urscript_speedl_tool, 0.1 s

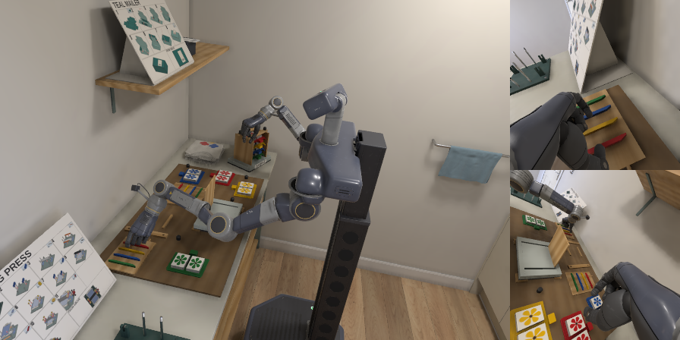R 33 748 1662, -21 97 -14, -81 -25 -53, 10, tips 15 29 125, 15 64 125, 6 43 75, -10 40 66, -21 39 60. L -388 968 1112, -35 93 8, 20 0 98, 31, tips 15 -15 108, 16 -79 109, 6 -44 74, -10 -40 66, -21 -39 60. Base. Camera 1024, 5 48 88, 100 -9 0

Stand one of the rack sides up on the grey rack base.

speedl(in_tool([0.000, 0.000, 0.000, 0.00, 0.00, 0.00]), a=5) # right
rq_move(228) # right
set_thumb([0.000, 0.000, 0.000]) # right
set_index([0.000, 0.000, 0.000]) # right
set_middle([0.000, 0.000, 0.000]) # right
set_ring([0.000, 0.000, 0.000]) # right
set_little([0.000, 0.000, 0.000]) # right
speedl(in_tool([-0.020, -0.003, 0.060, 0.00, 0.00, 0.00]), a=5) # left
rq_move(171) # left
set_thumb([0.000, 0.000, 0.000]) # left
set_index([0.000, 0.000, 0.000]) # left
set_middle([0.000, 0.000, 0.000]) # left
set_ring([0.000, 0.000, 0.000]) # left
set_little([0.000, 0.000, 0.000]) # left
set_base([0.000, 0.000, 0.00])
